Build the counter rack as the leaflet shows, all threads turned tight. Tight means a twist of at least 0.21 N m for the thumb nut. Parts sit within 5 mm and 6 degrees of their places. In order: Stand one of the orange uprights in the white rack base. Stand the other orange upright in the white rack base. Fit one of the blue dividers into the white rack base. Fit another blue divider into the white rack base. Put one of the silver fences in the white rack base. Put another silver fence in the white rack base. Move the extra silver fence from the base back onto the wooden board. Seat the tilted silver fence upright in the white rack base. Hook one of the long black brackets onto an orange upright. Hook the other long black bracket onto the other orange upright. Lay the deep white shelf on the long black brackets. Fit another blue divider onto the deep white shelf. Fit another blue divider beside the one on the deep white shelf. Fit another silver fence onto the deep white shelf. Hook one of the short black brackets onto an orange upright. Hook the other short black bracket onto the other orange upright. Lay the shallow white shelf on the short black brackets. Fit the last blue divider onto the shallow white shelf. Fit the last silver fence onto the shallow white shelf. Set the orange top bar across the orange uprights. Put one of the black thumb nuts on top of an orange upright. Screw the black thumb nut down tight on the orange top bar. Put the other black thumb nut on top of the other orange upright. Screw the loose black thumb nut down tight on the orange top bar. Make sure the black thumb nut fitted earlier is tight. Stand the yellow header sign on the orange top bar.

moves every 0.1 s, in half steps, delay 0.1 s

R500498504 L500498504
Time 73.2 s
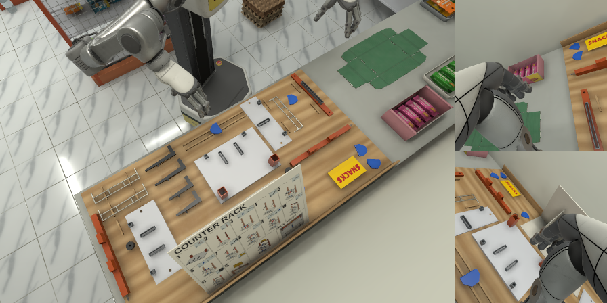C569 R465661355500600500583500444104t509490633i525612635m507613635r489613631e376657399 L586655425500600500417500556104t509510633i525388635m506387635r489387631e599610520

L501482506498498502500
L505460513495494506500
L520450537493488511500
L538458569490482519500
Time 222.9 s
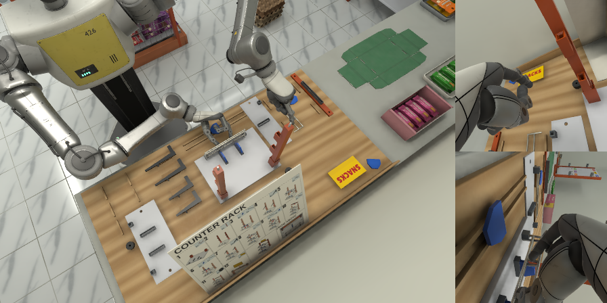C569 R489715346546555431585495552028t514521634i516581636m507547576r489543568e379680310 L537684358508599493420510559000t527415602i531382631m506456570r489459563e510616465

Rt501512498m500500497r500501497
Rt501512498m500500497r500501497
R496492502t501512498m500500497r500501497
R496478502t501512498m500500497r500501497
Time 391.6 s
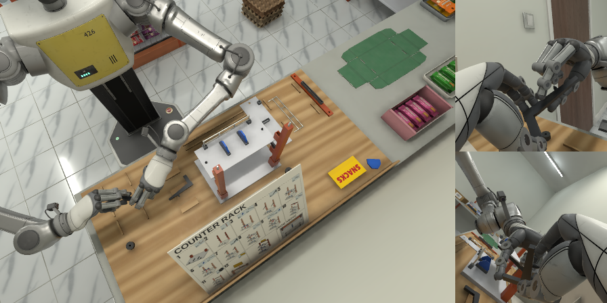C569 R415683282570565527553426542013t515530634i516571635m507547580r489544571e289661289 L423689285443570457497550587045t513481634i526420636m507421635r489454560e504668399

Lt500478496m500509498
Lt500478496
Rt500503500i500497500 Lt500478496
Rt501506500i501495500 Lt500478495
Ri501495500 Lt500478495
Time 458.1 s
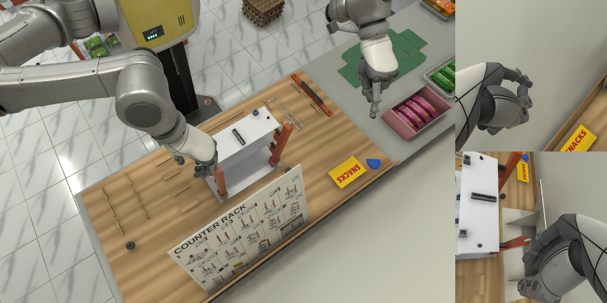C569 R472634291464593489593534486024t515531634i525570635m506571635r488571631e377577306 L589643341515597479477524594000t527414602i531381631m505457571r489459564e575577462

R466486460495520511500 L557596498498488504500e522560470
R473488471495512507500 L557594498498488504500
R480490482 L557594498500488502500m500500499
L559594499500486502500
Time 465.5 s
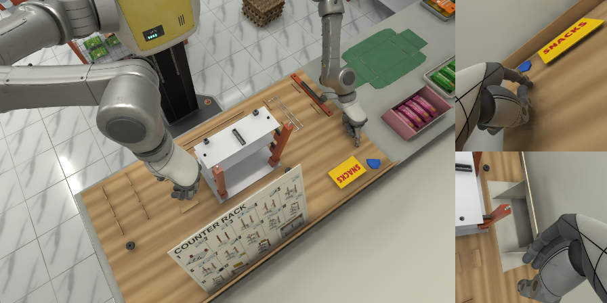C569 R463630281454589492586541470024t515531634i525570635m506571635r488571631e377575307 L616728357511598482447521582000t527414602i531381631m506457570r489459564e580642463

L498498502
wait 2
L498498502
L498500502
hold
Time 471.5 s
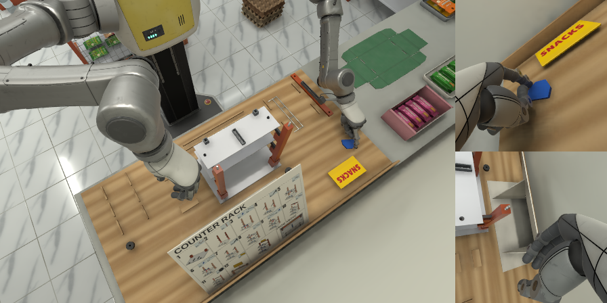C569 R463630281454589492586541470024t515531634i525570635m506571635r488571631e377575307 L615728356511598482447521582000t527414602i531381631m506457570r489459564e580644463

hold
L500484500
L502466498
L500448498500500502500
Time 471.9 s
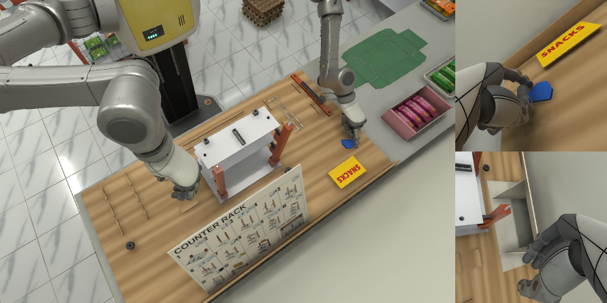C569 R463630281454589492586542470024t515531634i525570635m506571635r488571631e377575307 L615726356511598482447521582000t527414602i531381631m506457570r489459564e580643463

L498436500
L496436500
L496446500e509452493
L498470502e505470493
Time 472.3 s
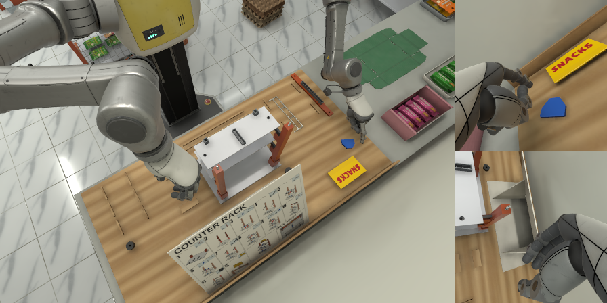C569 R463630281454589492586542470024t515531634i525570635m506571635r488571631e377575307 L615716356511598482447521582000t527414602i531381631m506457570r489459564e582633464

L498488502e500490496
L498496502
hold
hold
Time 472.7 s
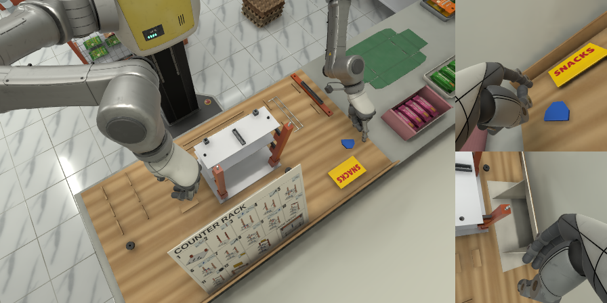C569 R463630281454589492586542470024t515531634i525570635m506571635r488571631e377575307 L615712356510598482447520582000t527414602i531381631m506457570r489459564e583629464

hold
L498496500
hold
hold
L498498500
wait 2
Lt499502502i499500500
Lt496515515i495502501m500499501
Lt489546532i490504502m501500502r500499502
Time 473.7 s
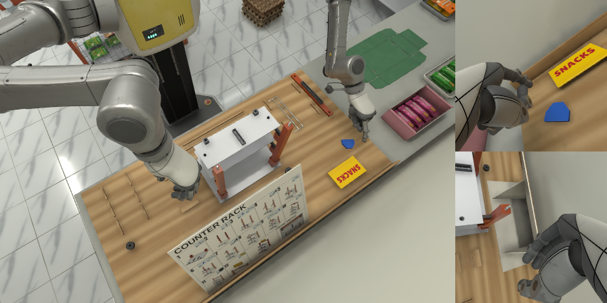C569 R463630281454589492586541470024t515531634i525570635m506571635r488571631e377575307 L615712355510598482447520582000t527415602i531381631m506457570r489459564e583629464

Lt485575531i491506503m501498505r500499505
Lt487573517i492505502m501496508
Lt491553501i494503501m500497507r500499505
Lt496527496m500498505r500498504
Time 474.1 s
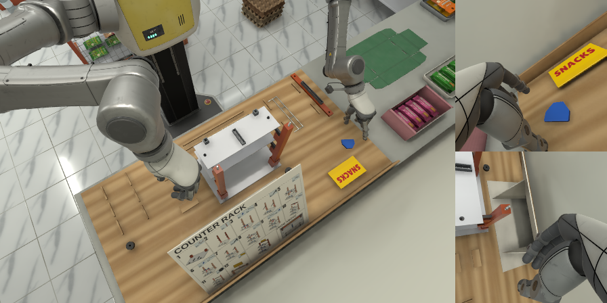C569 R463630281454589492586541470024t515531634i525570635m506571635r488571631e377575307 L615712355510598482447520582055t511491637i519387634m507454577r489458568e583629464

Lt498512497
hold
hold
hold
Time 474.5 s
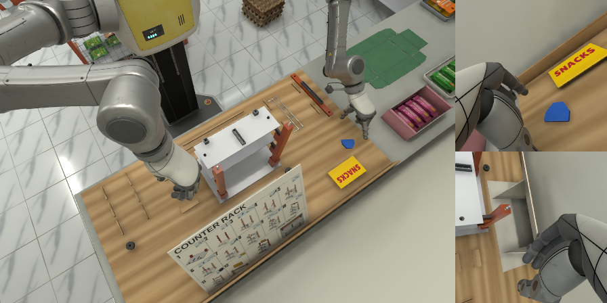C569 R463630281454589492586541470024t515531634i525570635m506571635r488571631e377575307 L615712356510598482447520582073t509510633i516388634m507453580r489457572e583629464

hold
L498478500502508500500t501496500i500506501
L496460498506514501500t501493500i500510501
L495448487508522501500t502490501i500512501
L495448475510528503500t502490500i500511500
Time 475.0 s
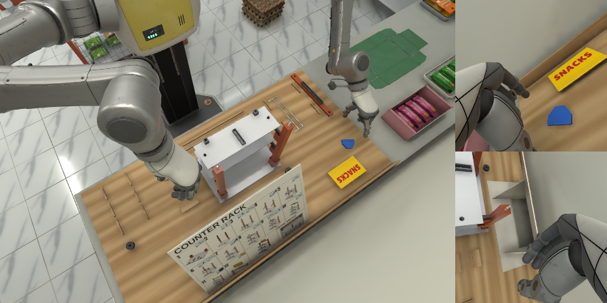C569 R463630281454589492586542470024t515531634i525570635m506571635r488571631e377575307 L615708355509598484451519585066t509506633i516394635m507453580r489457572e583624464

L497462457512530503500t502489500i500510498
L494484447514532504500t502489496i500510494
L495518455514532504500t503490493i500510491
L499544472512532501500t503490490i500510491
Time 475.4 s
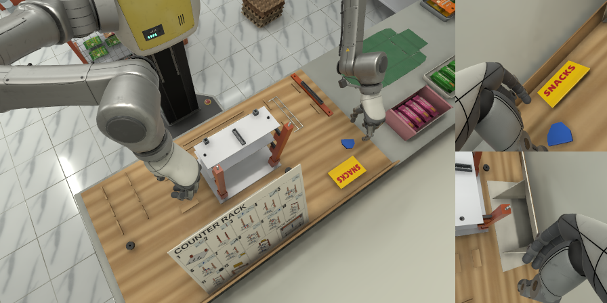C569 R463630281454589492586541470024t515531634i525570635m506571635r488571631e377575307 L614702346503600491474510596042t512490632i516410631m507453580r489457572e583608449

L501556490510530501500t501496495i500504495
L500554500510526501500t501497496i500503497e476522413
L498546504508518501500t501498498e486540442
L496538504506512501500e491540471
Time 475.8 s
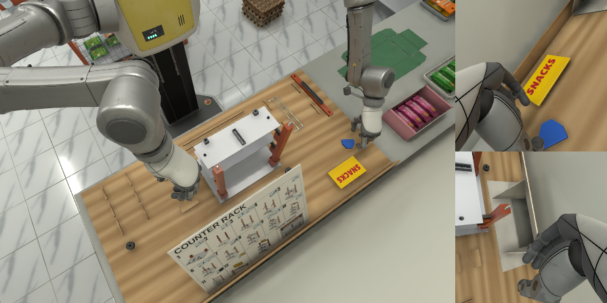C569 R463630281454589492586541470024t515531634i525570635m506571635r488571631e377575307 L615713343501600498494502600032t514483624i517418624m507453580r489457572e578605426

L496518502504506500500t500500502i500501500e496530481
L498506504t500496502i501505499m500500498r500500498e497516490
Lt500499499i500499500m500500501r500500499
Lt500498499i500502500m500500499
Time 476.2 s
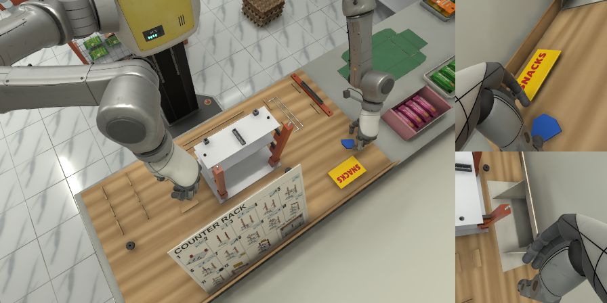C569 R463630281454589492586541470024t515531634i525570635m506571635r488571631e377575307 L615717344500600500498500600027t514480625i517421623m507453579r489457571e577610423

Lt500501498i499497501m500500501r500500501
hold
Li500498500
L498498504
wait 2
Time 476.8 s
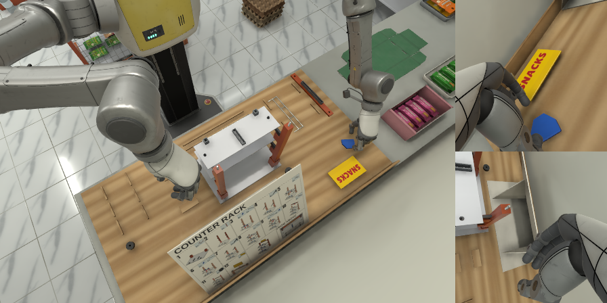C569 R463630281454589492586541470024t515531634i525570635m506571635r488571631e377575307 L615718344500600500498500600029t515481622i517418624m507453580r489457571e577610423

L498498502
hold
Rt500499501i500502501m500499500
Rt498490502i499513503m500492496r500495497
Rt496476502i497527502m499480476r500480484
Rt495467500i493534499m500478458r500470461
Rt496471497i493527496m500486458r500479451
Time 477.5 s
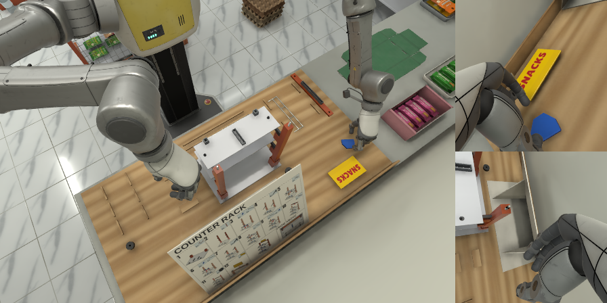C569 R463630281454589492586541470031t514525636i524579638m506566632r488568629e377575307 L615718344500600500498500600029t515481622i517418623m507453580r489457571e577610423

Rt497481497i498516497m501496472r501493463
Ri498505498m501500487r501502479
Rm500500494r501501492
Rm500500497r500501496
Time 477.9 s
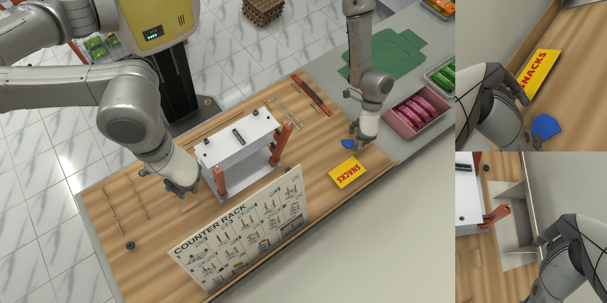C569 R463630281454589492586541470073t509490633i519611635m506547583r489543576e377575307 L615718344500600500498500600029t515481622i517418623m507453580r489457571e577610423

Ri499501500 L496506502
Rr500500499 L496520500498500500500e502536500
L496530500496500500500e506548505
L496534502e503552506
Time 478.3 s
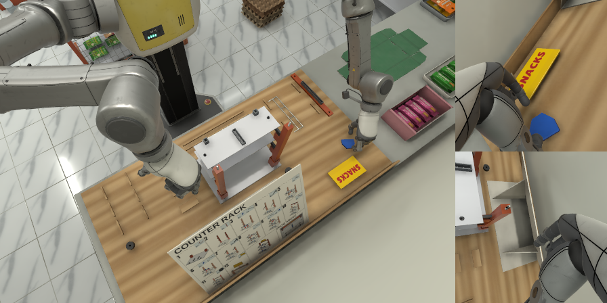C569 R463630281454589492586541470073t509490633i517613634m506547580r489544572e377575307 L614720343500600500498500600029t515481622i517418623m507453580r489457571e578613424

L496530502e500544498
L498520502e496532496
L498510500
hold
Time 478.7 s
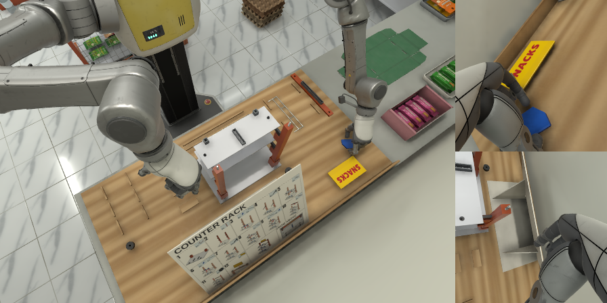C569 R463630281454589492586541470073t509490633i517612634m506547580r489543571e377575307 L614726343500600499498501600029t515481622i517418623m507453580r489457571e578620425

L496500502
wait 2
Lt500497500i500503500
Lt501495500i501505500
hold
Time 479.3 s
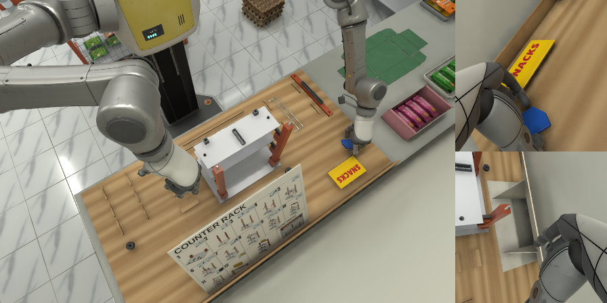C569 R463630281454589492586541470073t509490633i517612634m506547580r489543571e377575307 L614727343500600498498502600028t515480622i517419623m507453580r489457571e578621425

Li501505500
Lt500496500i500505500
hold
Lt500496500i500505500
Lt500499500i500502500
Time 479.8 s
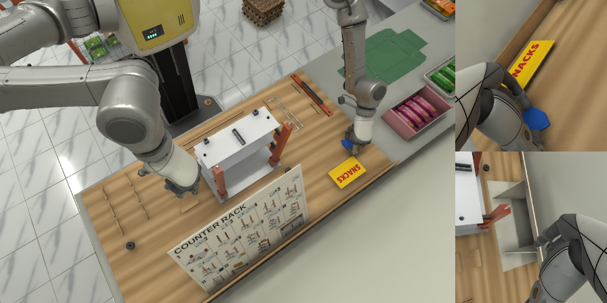C569 R463630281454589492586541470073t509490633i517612634m506547580r489543571e377575307 L614726343500600498498502600020t515475622i517425624m507453580r489457571e578621425

Lt500496499i501505498m500500497r500500498
Lt500496499r500500497
Lt500495499i501505498m500500496r500500497
Lt500495499m500500497r500500497
L498496502t500495499m500500497r500500497
Lt500495499m500500497r500500497
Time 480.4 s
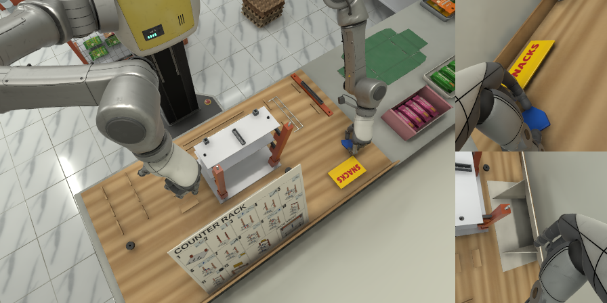C569 R463630281454589492586541470073t509490633i517612634m506547580r489543571e377575307 L614727343500600498498502600020t515475622i518426623m507453576r489457568e578621426

L498496502
L498494502t500494499i500505499m500500497r500499497
hold
Lt500494499m500500497r500499497
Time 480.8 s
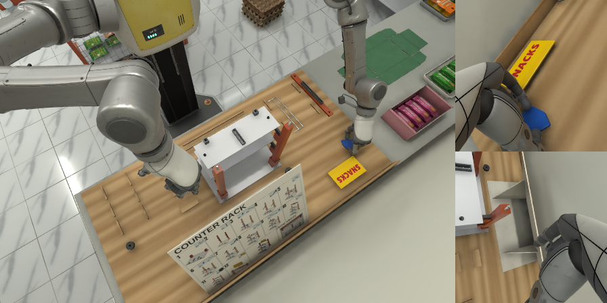C569 R463630281454589492586541470073t509490633i517612634m506547580r489543571e377575307 L614726343500600498498502600019t516475622i518426623m507453573r489456565e578620426

hold
Lt500494499m500499497r500499498
hold
R499488506500500498500t501506501i500497501 L496484504500500502500
R503468512500498496500t502510501i500493501 L491462505498502504500
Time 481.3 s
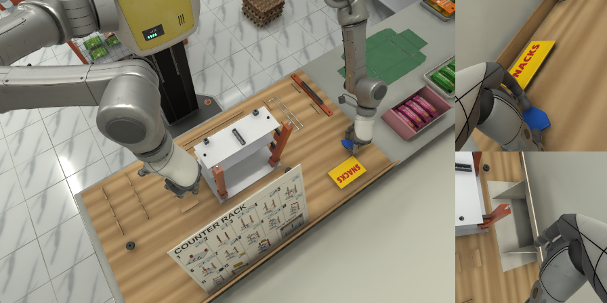C569 R463630281454589492586541470073t509490633i517612634m506547580r489543571e377575307 L614726343500600498498502600019t516474622i517425623m507452569r489455561e578620426

R511464531499494490500t502512501i500490501 L476446513493506507500t500495499r500499499e511468529
R523484561498490482500t502511500i500490500 L454440529488508513500e516466556
R533508582499488476500t502510500i500490500 L435442541488512517500e516468572
R540522591499486472500t502510500i500490500 L425446544486514520500e512472572
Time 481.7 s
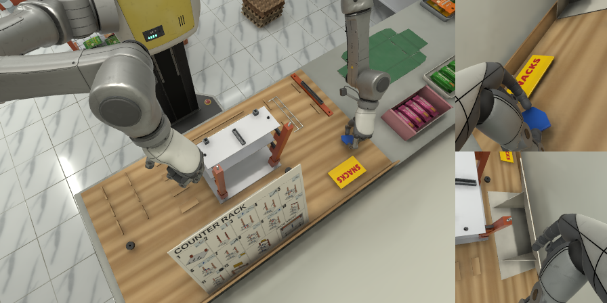C569 R467626287461592490590535473055t511503634i517602635m506547580r489543571e375574308 L609717346495600494501506600020t516474622i517425623m507452568r489454560e581613433

R540532591501484470500t502510500i500489500 L418454547486514520500
R538540589501484470500t502510500i500489500 L416460547485514522500
R538542587499486470500t502510500i500489500e497530488 L414460547485514522500
R540542589500484468500t501509500i499489500e506536485 L412462548485514522500t500494499i501506499
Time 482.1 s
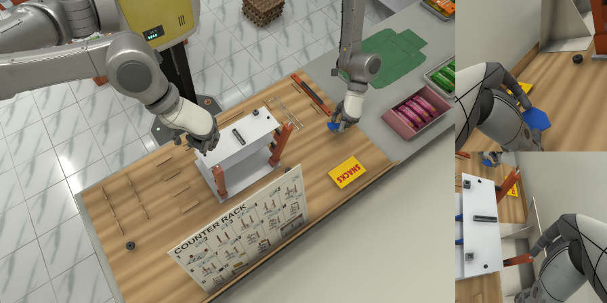C569 R475631304479597486597518482039t513514634i517590635m506547580r489543571e372577307 L595708354483598486509516598020t516474622i517425623m507452568r489454560e583608450

R540544591502484468500t501507500i499489500 L414464551484514520500
R538544591501484470500t501507500i500495500 L412464550484514520500
R538546589501484470500t501506500i500494500 L412464548485514522500
R540544589500484468500t500502500i500495500 L412464546485514522500
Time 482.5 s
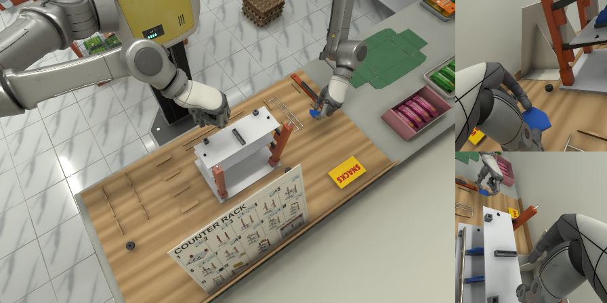C569 R486641324505599484600494494020t514525634i516576636m506547580r489543571e374586304 L574699365466591477516530594019t516474622i517426624m507452568r489454560e583606465

R540544589500484468500t500499500i500498500 L412466546485514522500
R538544589499484470500t500507498i501492498m500500499r500500499 L412466548485514522500
R538546589501484470500t500501500i500499500m500501500r499500500 L414468549486514520500
R538546589502484468500t500502500i500497500r500501500 L418470545486514519500e495498524
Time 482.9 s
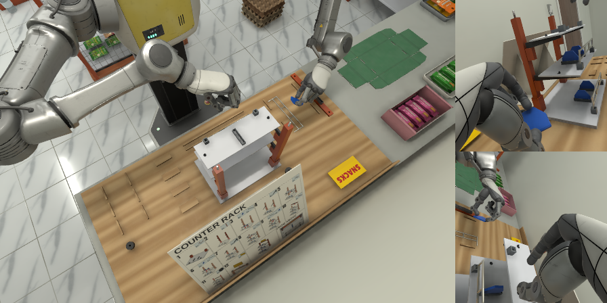C569 R496650343528595485596473506015t515528634i517572635m506547580r489543571e384607298 L556691374450582472519542589019t516474622i518426624m507452568r489454560e581606476

R538546587500484468500t500505499i501493498m500500499r500500498 L425474540488512519500
R540546587499484470500t500500501i500501500m500500501r501500500e558640523 L436480533490510517500
R543550585499484470500e554640536 L449486526493508511500
R545550586499484470500e545642547 L462490520
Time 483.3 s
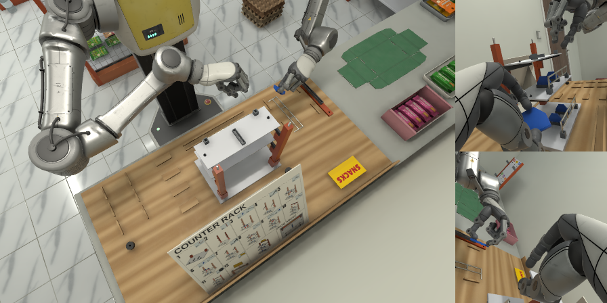C569 R506658362550586490586452516007t516533633i518566634m507547579r489544570e397636300 L540685382439573469520553583019t516474622i518426624m507452568r489454560e580606482

R543548579499484470500t500499500e534636558 L474494513
R542548573499486472500i499501500e523624563 L485496506
R542546559499488474500e513606562
R539542543498490480500 L498498500
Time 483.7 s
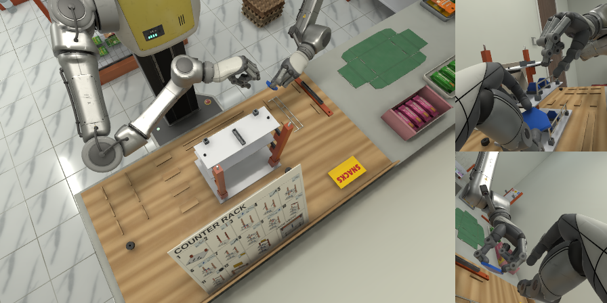C569 R516668379567574495572436525013t515530634i517571635m507547581r490543571e405663311 L535684385437571469521554581019t516474622i518426624m507452568r489454560e579606484

R533536524500492486500
R525526509
R516516500
R506506501
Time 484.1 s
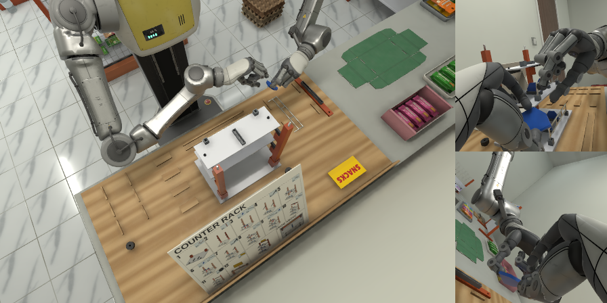C569 R525675385575566499564429530013t515530634i516572635m507547581r490543571e407677321 L535684385436571469521554581019t516474622i518426624m507452568r489454560e579606484

hold
hold
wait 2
R496498500
R496498498
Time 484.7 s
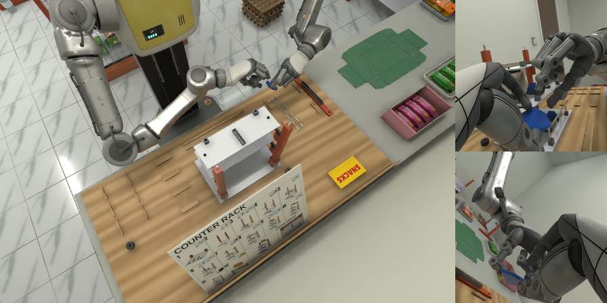C569 R526676385575566499564429529013t515530634i516572635m507547581r490543571e407677321 L535684385436571469521554581019t516474622i518426624m507452568r489454560e579606484

hold
hold
hold
R502508502497498490500
R506516503496494481500
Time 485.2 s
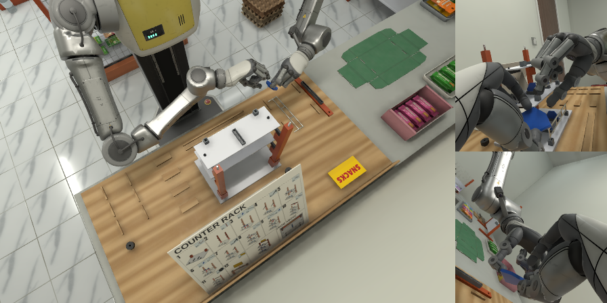C569 R526676384575566499564429529013t515530634i516572635m507547581r490543571e407677321 L535684385436571469521554581019t516474622i518426624m507452568r489454560e579606484

R512522501496494479500
R516522500496496483500
R520520500497498490500
R520516500
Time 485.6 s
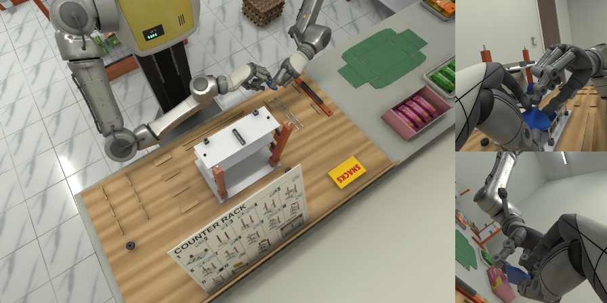C569 R529680385583556500553422534013t515530634i516572635m507547581r490543571e402689331 L535684385436571469521554581019t516474622i518426624m507452568r489454560e579606484

R512508499
hold
hold
hold
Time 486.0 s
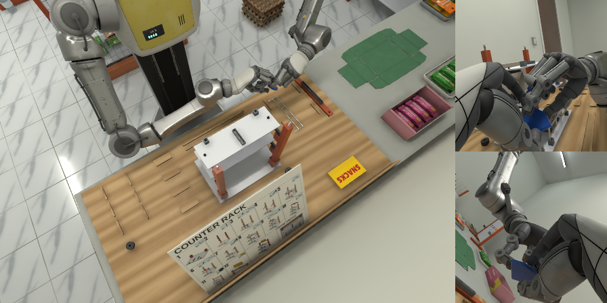C569 R532683384584555500552422534013t515530634i516572635m507547581r490543571e402692335 L535684385436571469521554581019t516474622i518426624m507452568r489454560e579606484

Rt500502500i500499500
R498498502t501505500i500495500
Rt501505500
Rt501505500i501495500
Rt501504500i501495500
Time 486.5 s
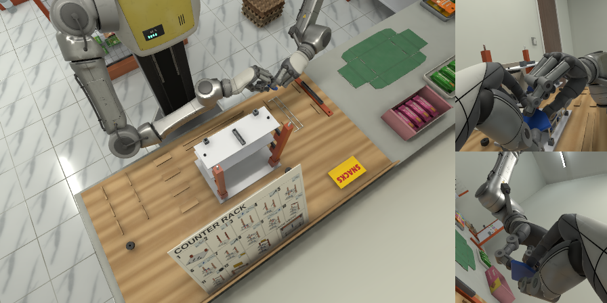C569 R532683385584555500552422534008t516534634i516568635m507547581r490543571e403692335 L535684385436571469521554581019t516474622i518426624m507452568r489454560e579606484

Rt501504500i501495500
Rt501504500i500495500
Rt501504500i500495500
Rt500504500i500495500
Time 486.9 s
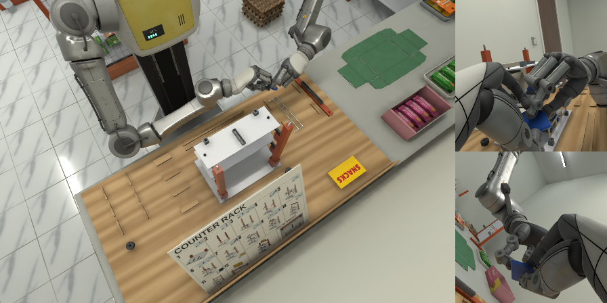C569 R532682385584555500552422534000t517539634i517562636m507547581r490543571e403692335 L535684385436571469521554581019t516474622i518426624m507452568r489454560e579606484

Rt501504500i501495500
Rt500505498i501494498m500500499
Rt502517493i504482492m500500497r499500498
Rt503529486i505472484m500500496r499500497
